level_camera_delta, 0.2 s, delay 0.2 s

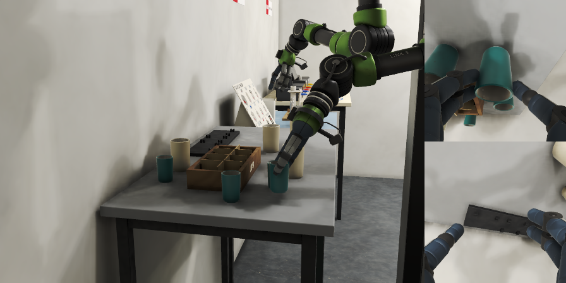R 241 162 1723, -40 91 -13, 22 -4 -98, 77, tips 0 -48 146, 12 47 147, -12 46 147. L 150 270 973, -46 87 15, -33 -1 -94, 37, tips 0 27 145, 12 -27 146, -12 -27 147. Base. Camera 355, 0 21 98, 100 2 0

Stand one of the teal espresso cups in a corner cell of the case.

R500500500500500500501t500500500i500500500m500500500 L428456575500540499485t500492498i500506498m500508498 B500500500
